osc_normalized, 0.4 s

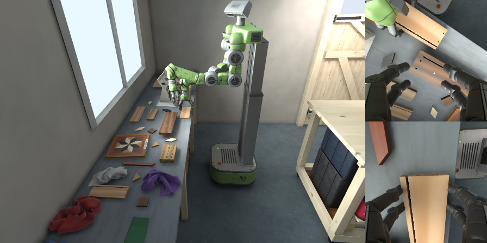R 457 63 835, -1 2 -100, -100 2 1, 73, tips 19 -46 147, 18 43 146, -18 43 146, -18 -46 146. L 542 201 987, -1 0 -100, -47 88 1, 60, tips 18 38 146, 18 -38 147, -18 -38 147, -18 38 147. Base. Camera 284 1769 1729, 11 -85 -51, -99 -10 -5

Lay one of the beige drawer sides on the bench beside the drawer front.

[-0.001, -0.002, -0.001, 0.000, 0.000, 0.000, 0.08, 0.001, -0.120, 0.047, 0.006, 0.158, 0.111, 0.006, 0.160, 0.117, 0.006, -0.166, 0.117, 0.000, 0.089, -0.017, 0.007, -0.007, 0.014, 0.18, 0.000, -0.037, 0.000, 0.000, 0.040, -0.001, 0.000, 0.040, -0.002, 0.000, -0.037, 0.000, 0.000, 0.000, 0.000]
